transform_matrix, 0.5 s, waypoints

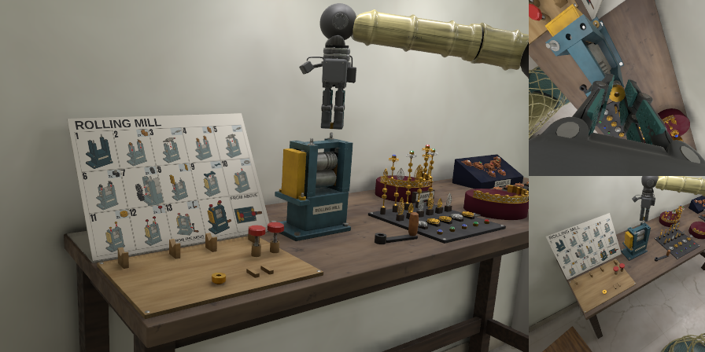R 729 -543 251, -1 0 -100, 20 -98 0, 22. Base. Camera 369 740 400, 37 -90 -22, -92 -39 4
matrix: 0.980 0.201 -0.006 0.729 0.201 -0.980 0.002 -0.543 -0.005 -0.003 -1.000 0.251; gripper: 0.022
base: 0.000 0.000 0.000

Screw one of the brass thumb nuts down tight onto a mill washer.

matrix: 0.982 0.191 -0.002 0.729 0.191 -0.982 0.000 -0.543 -0.002 0.000 -1.000 0.247; gripper: 0.000
base: 0.000 0.000 0.001
